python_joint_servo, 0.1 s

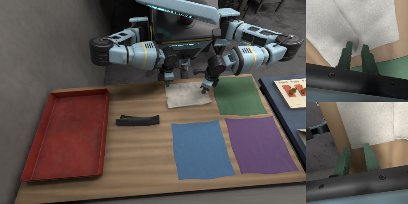R joints 148 33 -106 138 -76 73 11, 320 -109 891, 0 0 -100, 100 0 0, 28. L joints 138 34 -102 127 -81 80 -36, 387 107 875, 0 0 -100, -79 61 -1, 20. Torso joints 326. Base. Camera 863 -209 1597, -51 0 -86, 7 100 -4
right.servo_j([2.587, 0.568, -1.842, 2.417, -1.327, 1.279, 0.191])
right.gripper.move(0.028)
left.servo_j([2.413, 0.586, -1.775, 2.210, -1.420, 1.392, -0.635])
left.gripper.move(0.020)
torso.move(0.326)
base.move(0.000, 0.000, 0.000)

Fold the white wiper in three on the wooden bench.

left.gripper.move(0.018)
